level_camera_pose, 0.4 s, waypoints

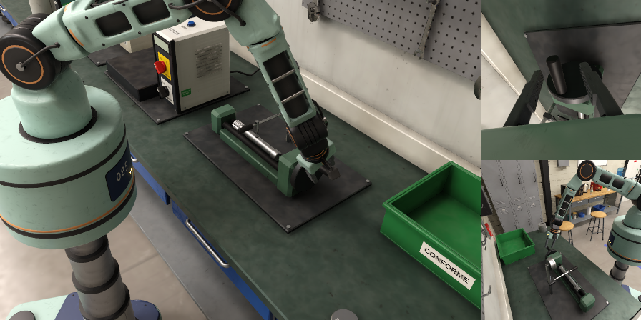R 223 782 913, 32 87 38, -71 49 -52, 55. Camera 919, 0 63 78, 100 0 0
R556696478532587538429549448055

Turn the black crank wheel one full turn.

R547677468532587538429549448075
